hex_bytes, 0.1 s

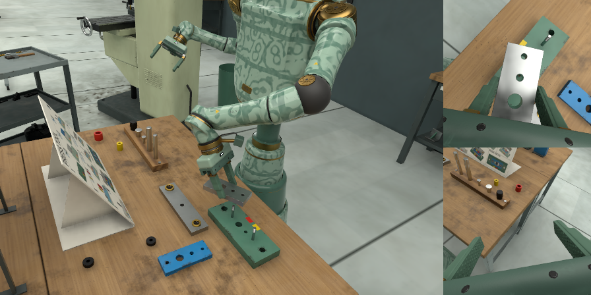R -233 461 1478, -45 57 -69, -89 -37 27, 110. L 63 581 729, 40 89 -23, -51 1 -86, 56. Base. Camera 699, 4 52 85, 100 -8 0

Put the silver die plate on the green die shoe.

80080080080080080000088187F86B7898078F094F800800800
